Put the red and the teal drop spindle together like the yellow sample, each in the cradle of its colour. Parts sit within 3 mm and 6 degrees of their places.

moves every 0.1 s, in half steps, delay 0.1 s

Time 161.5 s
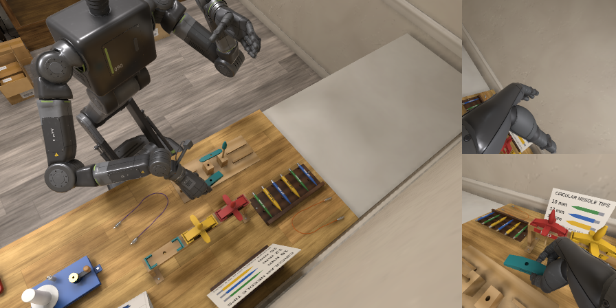C559 R501756362535587533569499428011t515527624i515563625m506544565r490541557l479540552e389729355 L516638416487498401401496513096t515512623i521394624m504394625r487393622l472396602e520713479

R457438414500506500500t502514496m500501498r500502499l500501499e461452467
R455444410500506500500e458452469
R451448408500506500500
R448456406500504500500
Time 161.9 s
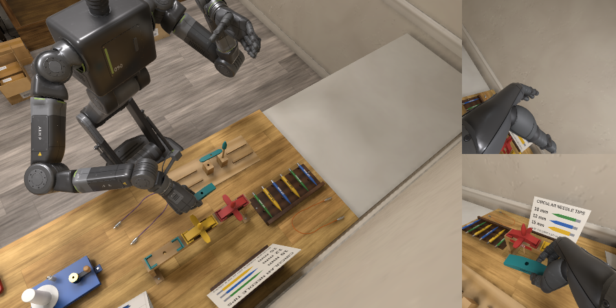C559 R493744344537587532566500425011t515528624i515563625m507545563r490542556l478542551e381719348 L516638416487499401401496513096t515512623i521394624m504394625r487393622l472396602e520713479

R445464407500504500500
R441472405500506500500
R440480406498506499500
R439492408498506499500
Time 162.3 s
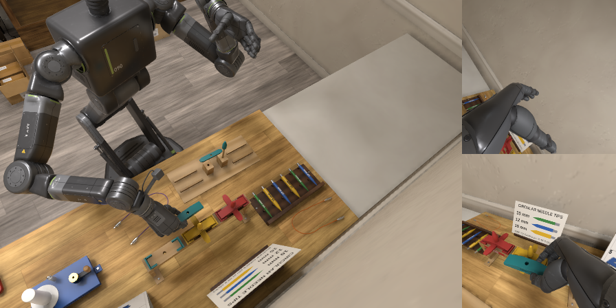C559 R482736323538587531563500422012t515528624i515563625m507545562r490543556l478542551e373712345 L516638416487499401401496513096t515512623i521394624m504394625r487393622l472396602e520713478

R437506409500506500500
R445520423500506500500
R456532440
R471536463500504500500
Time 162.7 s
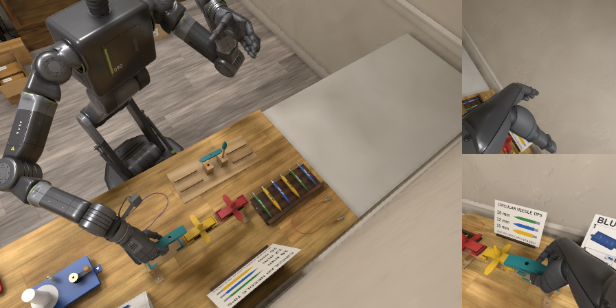C559 R470737304539587529560500420012t515528624i515563625m507545562r490543556l478542551e367709345 L515638416487499401401496513096t515512623i521394624m504394625r487393622l472396602e520713478

R485532482
R493524496
hold
hold
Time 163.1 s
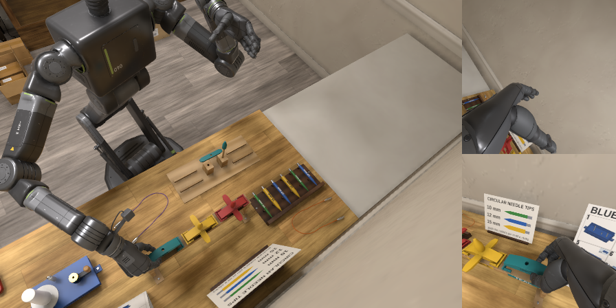C559 R465745298540587529559500419012t515528624i515563625m507545562r490543556l478542551e365711346 L516638416487499401401496513096t515512623i521394624m504394625r487393622l472396602e520713479

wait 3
R500496504
R502496505
hold
hold
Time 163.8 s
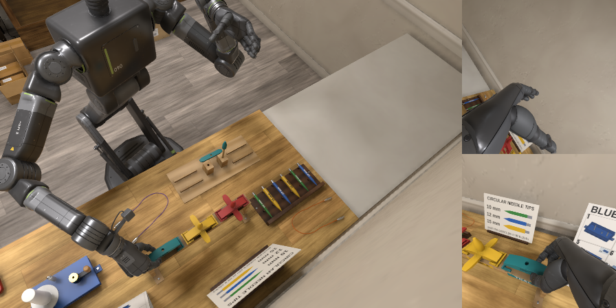C559 R465745298540587529558500419012t515528624i515563625m507545562r490543556l478542551e365710346 L515638416487499401401496513096t515512623i521394624m504394625r487393622l472396602e520713479

hold
R499506502499500497500
R500514500500502496500
R499516502500502496500
R501512503e497500501
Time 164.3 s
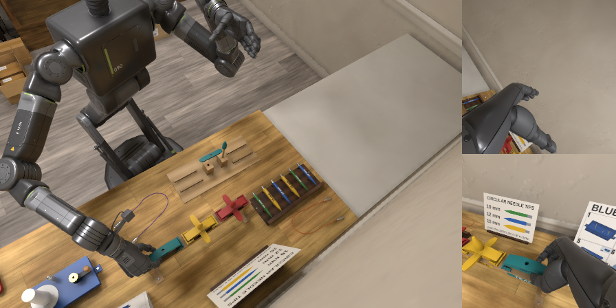C559 R466747298541586529558499419012t515528624i515563625m507545562r490543556l478542551e365711346 L515638416487499401401496513096t515512623i521394624m504394625r487393622l472396602e520713479

R501510503
R499508502
hold
hold
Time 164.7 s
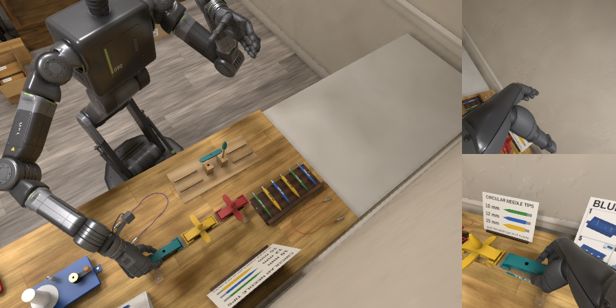C559 R466749298542586529558499418011t515528624i515563625m507545562r490543556l478542551e365712346 L515638416487499401401496513096t515512623i521394624m504394625r487393622l472396602e520713479

hold
R501498503t500507499i501493498
R501500503t500499500i500499500
Ri500501500
R498496503t500499500i500502500
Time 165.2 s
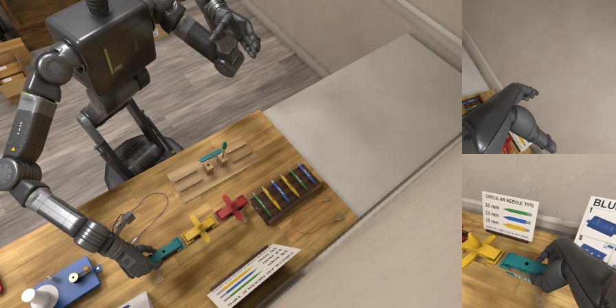C559 R466750298542586529558499418013t515527624i515564626m507545562r490543556l478542551e365712347 L515638416487499401401496513096t515512623i521394624m504394625r487393622l472396602e520713479

R496488502t500499500i500502500
R496480500t500498500i500503500
R496476500t500495500i500507500m500499504r500500503l500499503
R496482500t500496500i500506500m500498507r500499504
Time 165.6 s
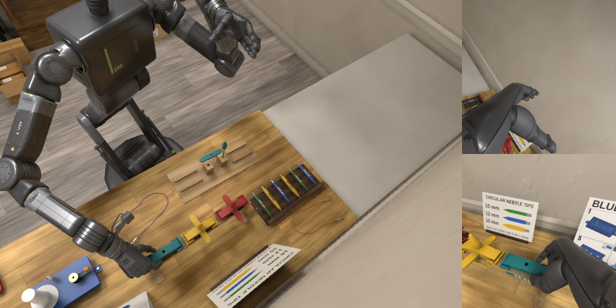C559 R465748298542586529558499418016t515525624i515567626m507545562r490543556l478542551e364711346 L515638416487499401401496513096t515512623i521394624m504394625r487393622l472396602e520713479

R497488501m500498508r500497504l501498506
Rm500500506r500498505
Rm500501505r500499505l500500503
Rl500500502
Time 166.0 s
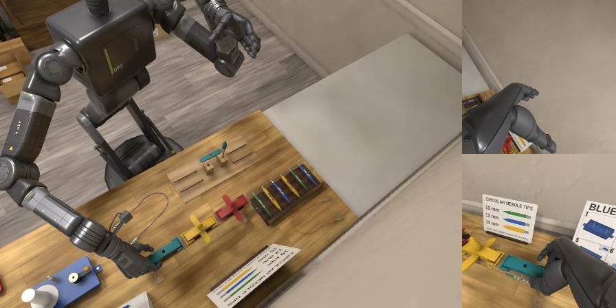C559 R465746297542586529558499418021t515521624i515573626m507543571r490540561l479539556e364710346 L515638416487499401401496513096t515512623i521394624m504394625r487393622l472396602e520713479

Rl500500502
R497486510498500503500t500505500i500493500r500500502l501499502
R490470522495500509500m500500501
R488462550490500513500i500493499
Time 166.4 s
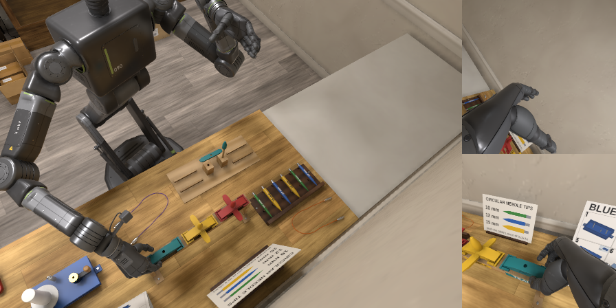C559 R465746298541586528558499418021t515522624i515572626m507544574r490540565l478539559e364710346 L516638416487499401401496513096t515512623i521394624m504394625r487393622l472396602e520713479

R489472588488502516500t500504500
R497488618490502517500t500502500i500495499
R509500629492502514500t501506498i501492498m500500498r500501498l500501498
R522508632493502512500t500501500i500501500m499500500r499500500l500501500
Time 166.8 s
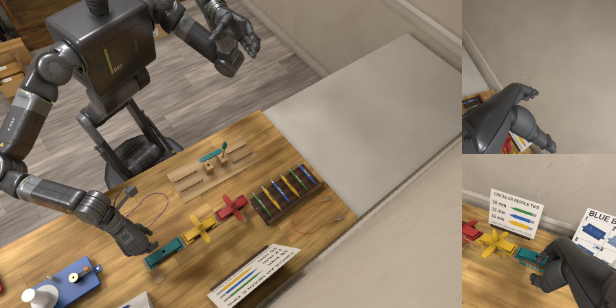C559 R462741313532592521557499418012t515527624i515564625m507544574r490540566l479539560e357706346 L515638416487499401401496513096t515512623i521394624m504394625r487393622l472396602e520713479

R531510628494500510500t500505499i500498499m500500499r500500499l500500499
R538514627494500510500t499498501i499505501m500500501r500500501l500499501
R542514625494500510500t500501500i500499500
R547514623494502510500t500498501i500503501l500500501e592550508
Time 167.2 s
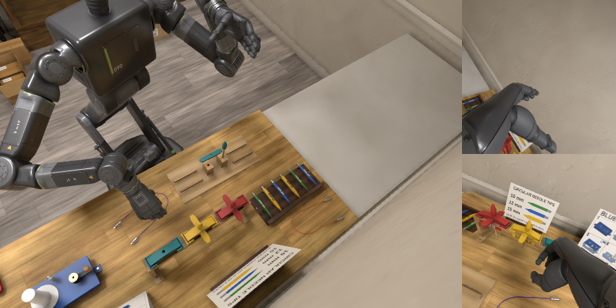C559 R467743339525595516556499417007t515531624i516561624m506544574r490540565l479539559e363712347 L515638416487499401401496513096t515512623i521394624m504394625r487393622l472396602e520713479

R551514621494502510500i500502501
R555518621494500510500
R557520618495500509500
R559522614495500509500e620538543
